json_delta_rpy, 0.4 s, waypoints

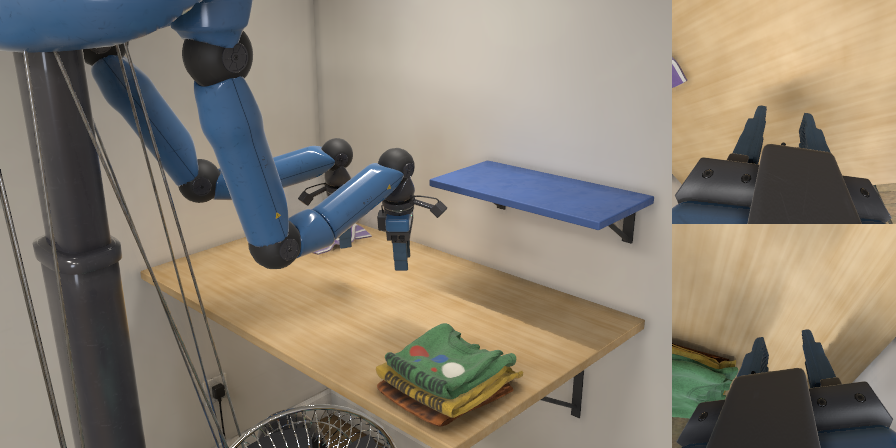R 506 -219 161, 15 7 -99, 78 60 16, 43. L 546 19 136, 12 9 -99, -50 -85 -14, 43. Base. Camera -617 -1297 815, 62 71 -34, 75 -67 -4

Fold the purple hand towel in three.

{"right": {"position": {"x": -4.4, "y": 50.3, "z": 13.4}, "rotation": {"roll": -0.1, "pitch": 1.4, "yaw": 4.8}, "grip": 0.43}, "left": {"position": {"x": 66.9, "y": 142.9, "z": -2.0}, "rotation": {"roll": -1.3, "pitch": 1.8, "yaw": 19.9}, "grip": 0.42}}
